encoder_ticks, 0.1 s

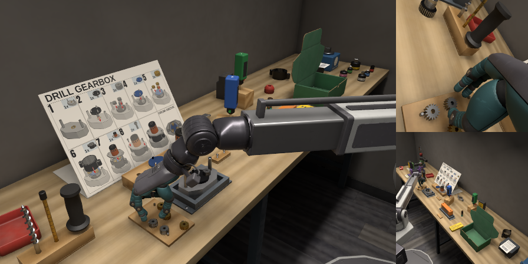R joints -29 93 187 -7 -56 11, 730 380 45, 0 0 -100, 94 35 0, 26, tips 15 27 122, 24 68 123, 6 68 123, -8 31 79, -18 32 70. Torso joints 573. Base. Camera 444 892 575, 28 -83 -48, -95 -31 -1
1714,3104,187,1972,1409,2172,26,15,27,122,24,68,123,6,68,123,-8,31,79,-18,32,70,573,0,0,2048

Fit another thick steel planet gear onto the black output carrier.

1714,3092,187,1971,1421,2174,25,15,28,122,24,67,123,6,67,123,-8,31,78,-18,32,70,573,0,0,2048
